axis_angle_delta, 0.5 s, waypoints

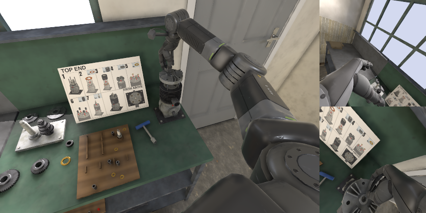R 576 -433 1078, -31 2 -95, 94 -11 -31, 28, tips 15 25 124, 21 68 126, 4 68 126, -12 59 122, -28 62 109. L 282 351 1432, 71 -55 -44, -63 -78 -3, 96, tips 15 12 123, 21 -106 124, 4 -106 125, -13 -107 122, -28 -104 102. Base. Head -34 45. Camera 59 -45 1473, 58 -39 -71, -55 -83 0

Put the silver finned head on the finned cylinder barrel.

right position: -0.2 -0.1 -0.6; rotation: -0.01 -0.08 1.00 1.8; gripper: 1.3; thumb: 0.0 2.8 -1.0; index: 0.0 -1.9 -0.6; middle: 0.0 -1.1 -0.4; ring: 0.0 -0.1 -0.1; little: 0.0 0.0 0.0
left position: 0.0 0.0 0.0; rotation: -0.65 -0.76 0.07 0.1
base: 0.0 0.0 0.0
head: 0.1 0.0
